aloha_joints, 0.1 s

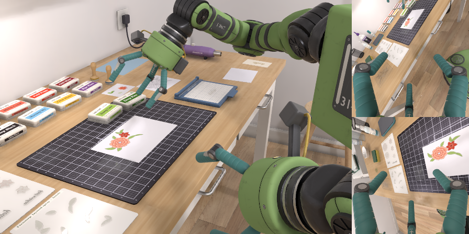R joints -27 70 45 136 -110 79 66, 420 -374 167, 63 5 -77, -42 -82 -39, 102. L joints 32 38 -19 131 -91 78 -23, 392 41 189, 13 -85 -52, -99 -12 -6, 102. Torso joints 619. Camera 590 402 500, -30 -84 -44, -94 33 1
[0.555, 0.671, -0.332, 2.289, -1.584, 1.358, -0.401, 1.00, -0.480, 1.219, 0.788, 2.382, -1.916, 1.379, 1.148, 1.00, 0.619]

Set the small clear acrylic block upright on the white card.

[0.555, 0.671, -0.332, 2.288, -1.582, 1.358, -0.402, 1.00, -0.468, 1.496, 0.608, 2.356, -1.959, 1.332, 1.570, 1.00, 0.619]
